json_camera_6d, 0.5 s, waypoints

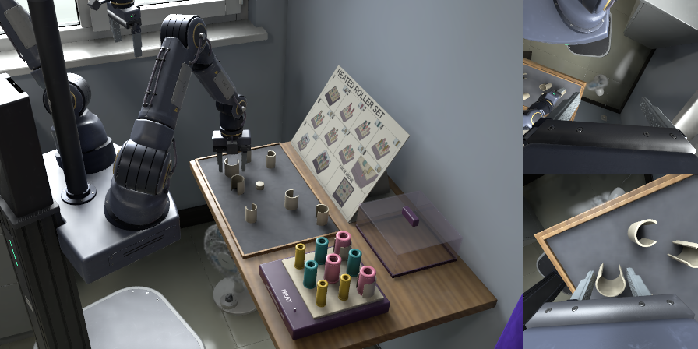R -90 -22 1904, -2 80 60, 100 -3 8, 58. L -385 -372 1793, -2 80 60, -62 -48 62, 110. Base. Camera 1161, 2 -80 -60
{"right": {"position": [-0.090, -0.022, 1.904], "rotation": [-0.083, -0.597, 0.798, 0.996, -0.035, 0.077], "gripper": 0.058}, "left": {"position": [-0.385, -0.372, 1.793], "rotation": [-0.783, 0.361, -0.507, -0.622, -0.482, 0.617], "gripper": 0.110}, "base": [0.000, 0.000, 0.000]}

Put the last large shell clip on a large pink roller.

{"right": {"position": [-0.090, -0.022, 1.905], "rotation": [-0.082, -0.604, 0.793, 0.996, -0.034, 0.078], "gripper": 0.034}, "left": {"position": [-0.385, -0.372, 1.793], "rotation": [-0.783, 0.361, -0.507, -0.622, -0.482, 0.617], "gripper": 0.110}, "base": [0.000, 0.000, 0.000]}
